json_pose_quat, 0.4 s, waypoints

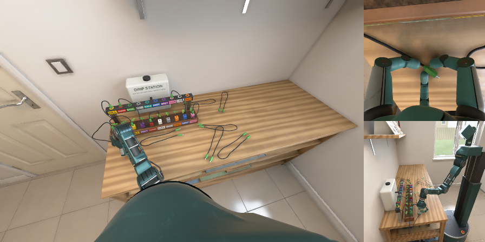R 537 235 0, 1 1 -100, -55 -84 -1, 24, tips 0 -19 135, 18 10 137, -18 10 136. Base. Camera 104 -19 709, 62 -15 -77, -24 -97 0
{"arm": {"position": [0.537, 0.235, 0.000], "rotation": [0.004, -0.958, 0.286, -0.003], "gripper": 0.024, "thumb": [0.000, -0.019, 0.135], "index": [0.018, 0.010, 0.137], "middle": [-0.018, 0.010, 0.136]}, "base": [0.000, 0.000, 0.000]}

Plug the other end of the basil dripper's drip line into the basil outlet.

{"arm": {"position": [0.536, 0.234, -0.004], "rotation": [0.000, -0.958, 0.286, 0.000], "gripper": 0.017, "thumb": [0.000, -0.021, 0.136], "index": [0.013, 0.007, 0.137], "middle": [-0.013, 0.007, 0.137]}}
